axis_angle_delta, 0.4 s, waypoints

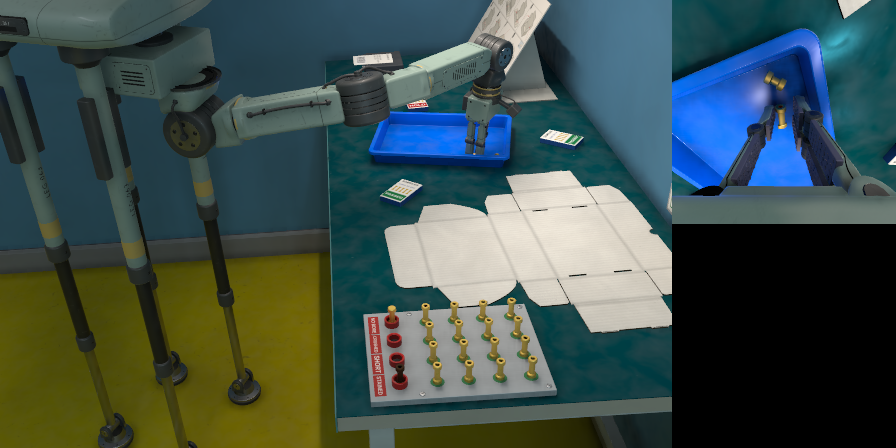R 722 395 24, -10 1 -99, -14 -99 0, 22. Base. Camera 1121 -1182 839, -38 76 -53, 91 41 -7

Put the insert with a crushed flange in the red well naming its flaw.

position: -0.1 0.0 2.6; rotation: 0.19 -0.10 0.98 2.6
